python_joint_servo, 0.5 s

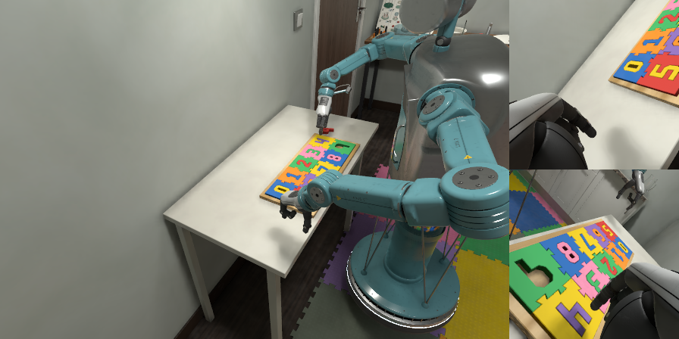R joints 76 67 -87 113 102 -47 -50, 421 -220 64, 0 2 -100, 14 99 2, 32, tips 15 14 124, 15 79 125, 6 43 74. L joints 50 97 -62 124 80 -31 1, 412 379 107, 0 1 -100, -88 48 0, 42, tips 15 -8 124, 15 -86 126, 6 -44 74. Torso joints 236. Base. Camera 285 982 766, 29 -74 -61, -95 -31 -7
right.servo_j([1.325, 1.173, -1.513, 1.965, 1.783, -0.814, -0.866])
right.gripper.move(0.032)
right.move_thumb(0.015, 0.014, 0.124)
right.move_index(0.015, 0.079, 0.125)
right.move_middle(0.006, 0.043, 0.074)
left.servo_j([0.868, 1.697, -1.084, 2.156, 1.401, -0.535, 0.026])
left.gripper.move(0.042)
left.move_thumb(0.015, -0.008, 0.124)
left.move_index(0.015, -0.086, 0.126)
left.move_middle(0.006, -0.044, 0.074)
torso.move(0.236)
base.move(0.000, 0.000, 0.000)

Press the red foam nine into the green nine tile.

right.servo_j([1.228, 1.227, -1.452, 1.730, 2.039, -1.009, -1.431])
right.move_index(0.015, 0.080, 0.125)
